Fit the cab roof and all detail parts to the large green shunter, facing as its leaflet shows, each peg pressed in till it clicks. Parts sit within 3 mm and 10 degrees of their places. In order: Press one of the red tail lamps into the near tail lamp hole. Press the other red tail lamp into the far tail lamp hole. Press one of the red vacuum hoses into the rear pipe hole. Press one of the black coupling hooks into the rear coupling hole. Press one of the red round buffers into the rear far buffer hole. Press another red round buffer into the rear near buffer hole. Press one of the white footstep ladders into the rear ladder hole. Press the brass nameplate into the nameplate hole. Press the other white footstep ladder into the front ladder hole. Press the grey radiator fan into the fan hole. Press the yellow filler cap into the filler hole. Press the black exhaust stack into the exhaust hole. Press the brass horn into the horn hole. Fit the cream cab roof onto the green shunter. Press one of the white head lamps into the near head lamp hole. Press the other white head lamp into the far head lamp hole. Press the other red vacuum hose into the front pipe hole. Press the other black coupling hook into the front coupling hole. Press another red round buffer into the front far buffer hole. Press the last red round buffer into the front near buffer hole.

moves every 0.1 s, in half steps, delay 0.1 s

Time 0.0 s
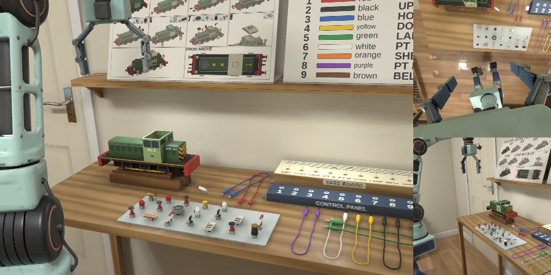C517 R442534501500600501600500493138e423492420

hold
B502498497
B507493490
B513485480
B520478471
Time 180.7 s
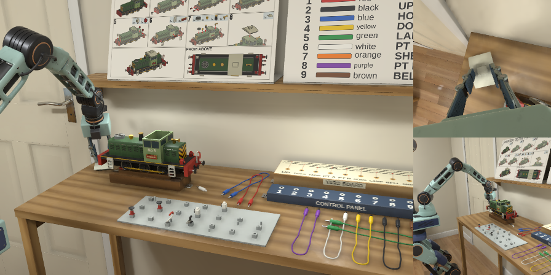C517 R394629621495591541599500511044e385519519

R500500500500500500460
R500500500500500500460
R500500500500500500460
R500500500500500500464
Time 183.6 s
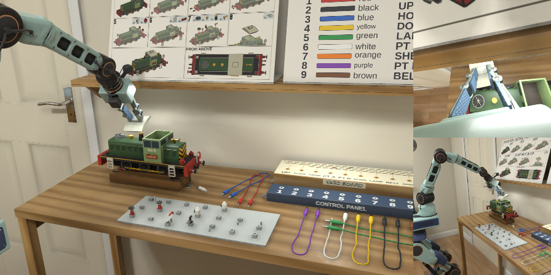C517 R434585600517575564596501472027e382501483

R562476420480508508500
R562486417477508508500
R553500425477508508500
R540510440479508506500
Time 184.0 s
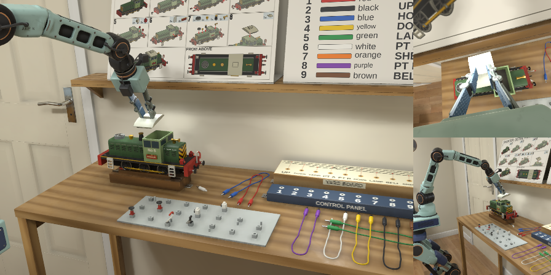C517 R446580585517584552594502467027e382501481

R527516458483506505500
R516514476487504504500
R507510490
hold
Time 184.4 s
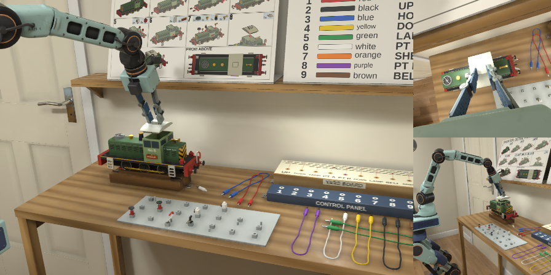C517 R452582575515590541593502463027e384502483

R499500499499500499500
hold
hold
R501510501501500501500
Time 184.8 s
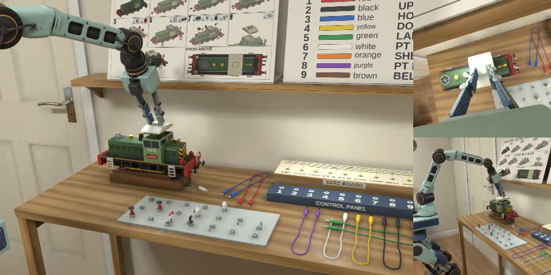C517 R452583575515591540593501462027e384502483

R501520501500500503500
R503520500500500503500e516510496
R501512501
R501514499
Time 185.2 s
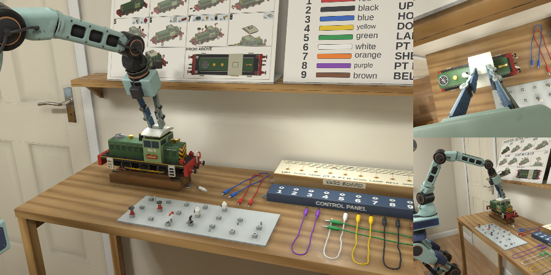C517 R453586575514591540593502462027e386504483

R499516501
R499514501
hold
hold
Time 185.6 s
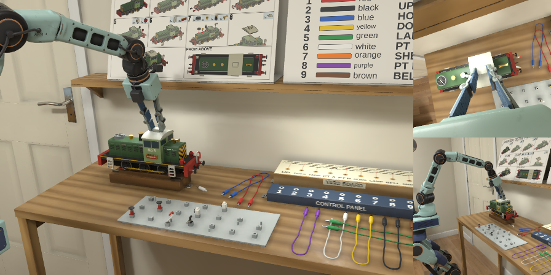C517 R453588575514591540593502462027e387504483

R500504500500500500510
hold
hold
R501502501
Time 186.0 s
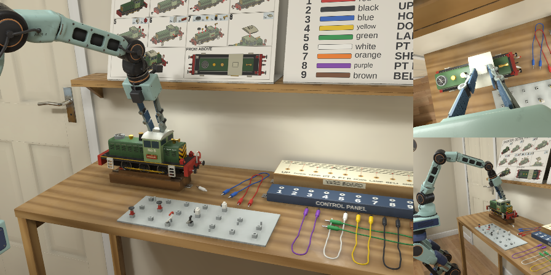C517 R453588575514591540593502462037e387504483

R501496501
R501484501
R502476496497496500500
R505476487489490497500
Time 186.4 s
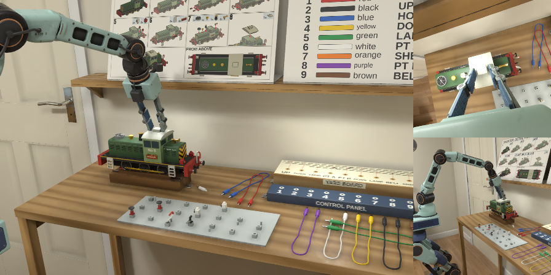C517 R453587575514591540593502462037e387504483

R511482479483484494500
R512488469479480492500
R515494461478478491488
R518500458475476491500
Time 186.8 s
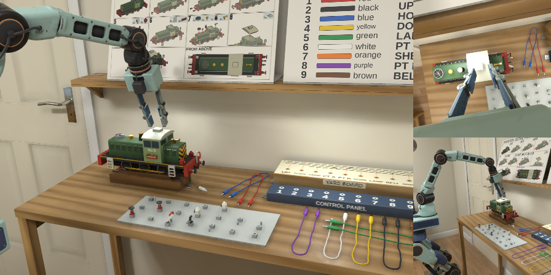C517 R455583570514594531596495473037e387504484

R518506455473476489500
R518512455473476489500
R518516455473476489500
R520522454473476489500
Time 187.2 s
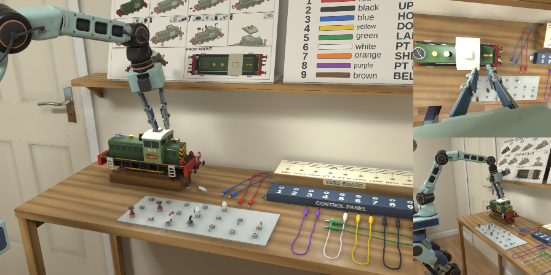C517 R459584561517597516598484493025e388505486

R518526455475476488500
R520526457475476488500
R518530458473476489500
R520532460473476489500
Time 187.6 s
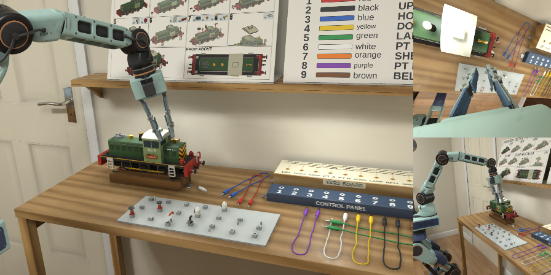C517 R463590550525597499595476517025e388506487

R518532461475476488500
R518532458475476488500
R520530460475476488500
R518532461475476488500
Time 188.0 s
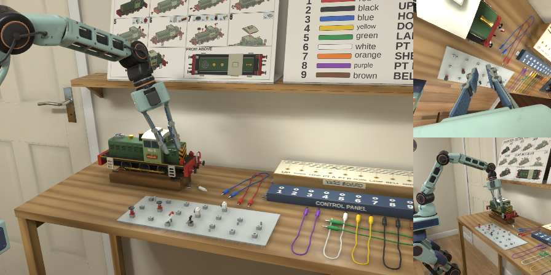C517 R467596542533594487589473536025e388506488

R518532461475476488500
R520532460475478488500
R520532460475478488500e506504503
R518534461475476488500
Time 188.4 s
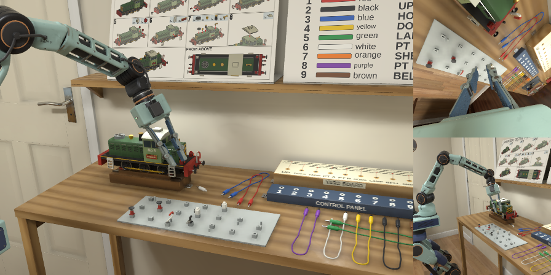C517 R472603533544587477579475556025e388506490

R520532460475476488500
R520532462475476488500
R518534461473476489500
R517536462473476489500
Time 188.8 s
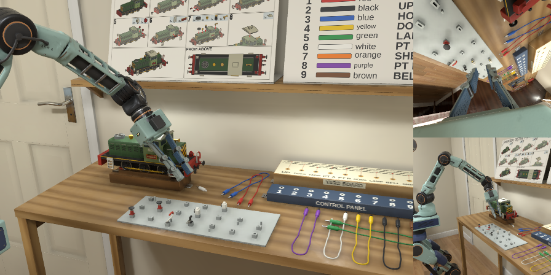C517 R477611524558576470563482576025e389508492

R517536465476478489500
R515536467476478489500
R514536471476478489500
R511532479480480491500
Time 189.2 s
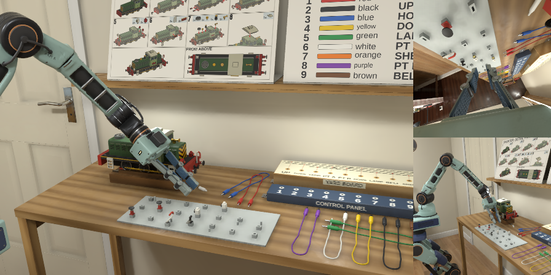C517 R480618517568566467550491586025e391510494

R506526486486486494500
R503520489490490495500
R503512494494494497500
hold
